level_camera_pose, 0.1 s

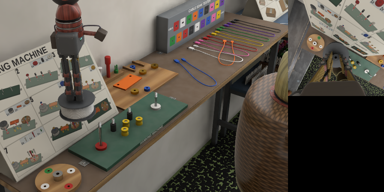R -183 559 984, 1 100 1, 8 -1 100, 24. Base. Camera 761, 0 51 86, 100 0 0
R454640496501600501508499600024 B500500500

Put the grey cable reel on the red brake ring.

R457640496501600501508499600000
